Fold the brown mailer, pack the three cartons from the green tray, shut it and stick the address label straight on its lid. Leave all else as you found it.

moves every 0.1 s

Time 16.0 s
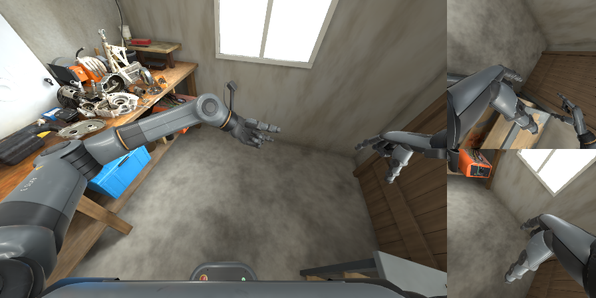C548 R614589318500600500501500600071t517487622i529605624m506544575r487540567e618583214 L538578335594496467483409463071t517513622i529395624m506456575r487460567e411570302 E500548

L514469505441471461500e498542481
L508471516442471462500e502541480
L499478524442472465500e505540479
L490488528442474466500e506539478
L482500531441474466500
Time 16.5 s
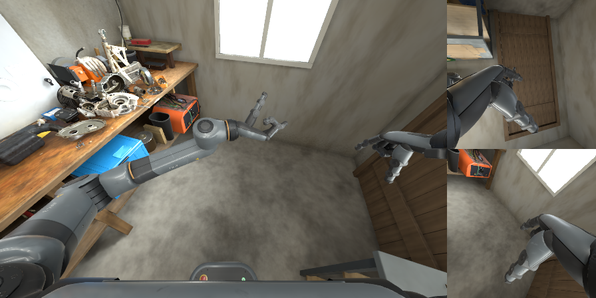C548 R614589318500600500501500600071t517487622i529605624m506544575r487540567e618583214 L537565349566447554426441533071t517513622i529395624m506456575r487460567e412590292 E500548

L475514530439475467500
L472528526440477468500
L471540519441477469500e511533470
L472549510442478470500e510529470
L474554501445478472500e510525470
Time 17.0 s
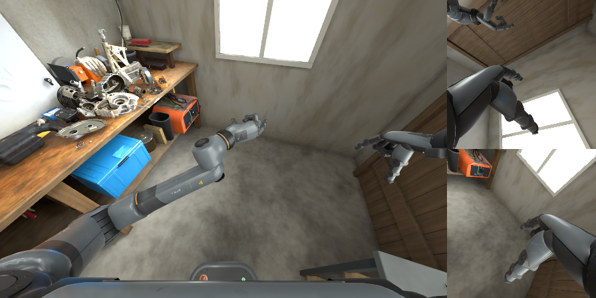C548 R614589318500600500501500600071t517487622i529605624m506544575r487540567e618583214 L521587362518517597404527513071t517513622i529395624m506456575r487460567e416607278 E500548

L477556492448479475500e510522471
L480555484451480478500e510520472
L484551478456481480500e510517474
L488545473460482483500e509514476
L491539471465485487500e508511479
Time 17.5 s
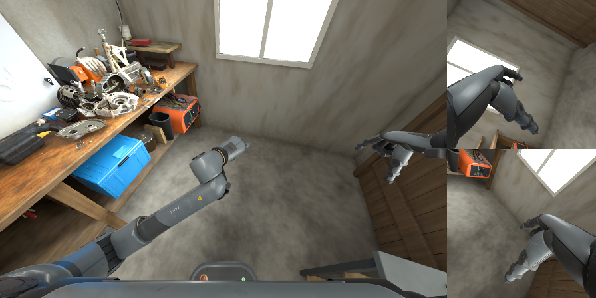C548 R614589318500600500501500600071t517487622i529605624m506544575r487540567e618583214 L511617350509582557427544448071t517513622i529395624m506456575r487460567e421617263 E500548

L493533472469487490500e507509482
L494526475474488492500e506507485
L496519479480490494500e505505488
L498514483485493496500e504504491
L499509488489496497500
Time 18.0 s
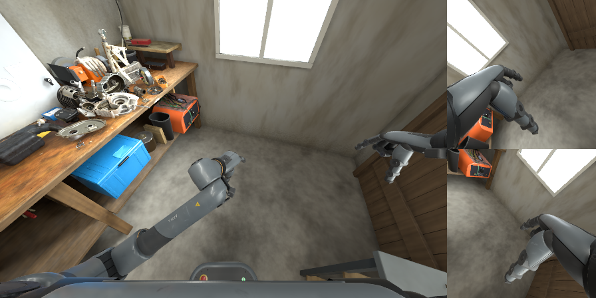C548 R614589318500600500501500600071t517487622i529605624m506544575r487540567e618583214 L509629337513597522443526422071t517513622i529395624m506456575r487460567e424621255 E500548

L499504494
hold
L500500500500500500500
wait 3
R500502502500499501500
R499506506500498502500e499505505
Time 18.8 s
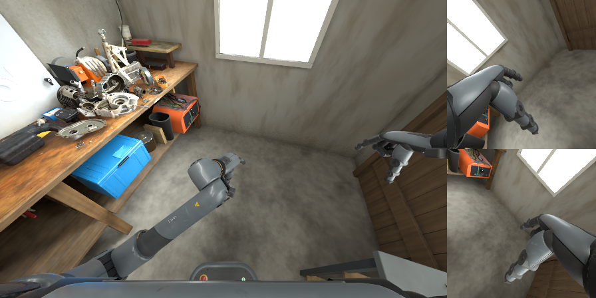C548 R614590318500600500501500600071t517487622i529605624m506544575r487540567e618583215 L509630336514597520444524421071t517513622i529395623m506456575r487460567e424621254 E500548

R498512511500497504500e497512511
R496517517501495505500e495517516
R492522523501493507500e493520521
R486527529501491508500e492522527
R479531534501489508500e489524533
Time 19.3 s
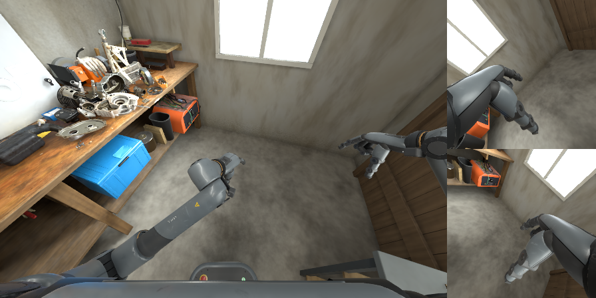C548 R610600328489599500490499599071t517487622i529605624m506544575r487540567e615592225 L509630336514597520444525421071t517513622i529395623m506456575r487460567e424621254 E500548

R469533540501486508500e486524539
R458534545502483508500e484522544
R447533547502481507500e481519548
R437530548503479505500e477516552
R427526547504477503500e474511554
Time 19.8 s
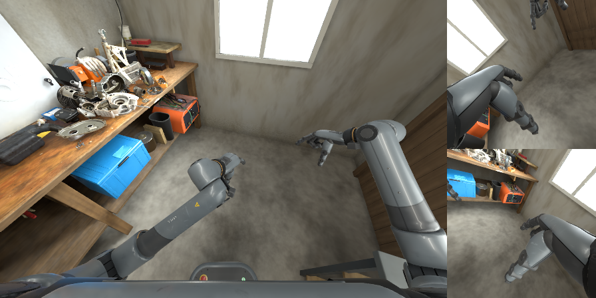C548 R585618352476597496459494591071t517487622i529605624m506544575r487540567e606603249 L509630336514597520444524421071t517513622i529395624m506456575r487460567e424621254 E500548

R420522543504476501500e472505555
R417517538504475499500
R417513531505475497500
R421509525506477495500
R428506519507478494500e472488540
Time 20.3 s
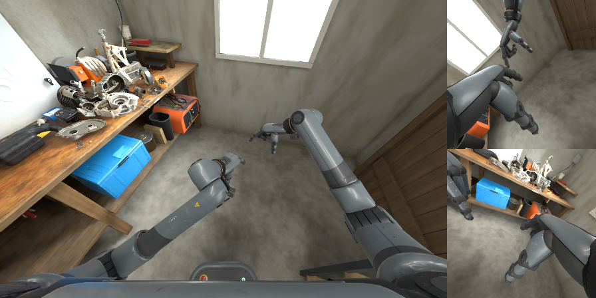C548 R542628372483598492422491562071t517487622i529605624m506544575r487540567e589602278 L509630336514597520444524421071t517513622i529395623m506456575r487460567e424621254 E500548

R437504514507480494500e475485535
R448503511506483493500e477485529
R459501507506486494500e480487523
R469500505505489495500e484490516
R479500503504492496500e489492511
